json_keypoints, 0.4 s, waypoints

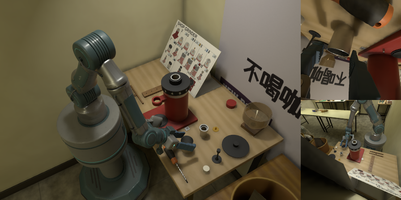R 410 -313 73, 74 20 -65, -25 97 0, 70. Base. Camera 157 -874 980, 15 67 -73, 94 -32 -10
{"arm": {"points": [321.8, -336.9, 150.7, 421.7, -357.1, 72.9, 398.8, -269.9, 73.2]}, "base": [0.0, 0.0, 0.000]}

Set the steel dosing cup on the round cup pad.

{"arm": {"points": [322.3, -340.8, 127.6, 421.0, -357.8, 49.7, 400.8, -278.2, 50.0]}, "base": [0.2, 0.2, 0.000]}
